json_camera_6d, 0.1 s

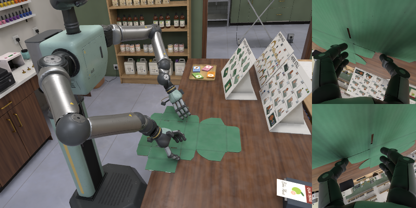R 108 210 1135, 69 54 49, 18 -78 60, 79, tips 0 -49 145, 23 48 147, 0 48 147, -23 48 147. L 175 49 1382, 56 83 6, 24 -23 94, 79, tips 0 49 145, 23 -48 147, 0 -48 147, -23 -48 147. Base. Camera 819, -8 -85 -53
{"right": {"position": [0.108, 0.210, 1.135], "rotation": [-0.702, 0.325, 0.633, 0.179, -0.780, 0.600], "gripper": 0.079, "thumb": [0.000, -0.049, 0.145], "index": [0.023, 0.048, 0.147], "middle": [0.000, 0.048, 0.147], "ring": [-0.023, 0.048, 0.147]}, "left": {"position": [0.175, 0.049, 1.382], "rotation": [-0.794, 0.511, 0.331, 0.245, -0.230, 0.942], "gripper": 0.079, "thumb": [0.000, 0.049, 0.145], "index": [0.023, -0.048, 0.147], "middle": [0.000, -0.048, 0.147], "ring": [-0.023, -0.048, 0.147]}, "base": [0.000, 0.000, 0.000]}

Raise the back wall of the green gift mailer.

{"right": {"position": [0.118, 0.194, 1.113], "rotation": [-0.698, 0.320, 0.641, 0.119, -0.830, 0.545], "gripper": 0.082, "thumb": [0.000, -0.051, 0.145], "index": [0.023, 0.047, 0.147], "middle": [0.000, 0.047, 0.147], "ring": [-0.023, 0.047, 0.147]}, "left": {"position": [0.154, 0.047, 1.358], "rotation": [-0.809, 0.480, 0.339, 0.259, -0.227, 0.939], "gripper": 0.082, "thumb": [0.000, 0.051, 0.145], "index": [0.023, -0.048, 0.147], "middle": [0.000, -0.048, 0.147], "ring": [-0.023, -0.048, 0.147]}, "base": [0.000, 0.000, 0.000]}
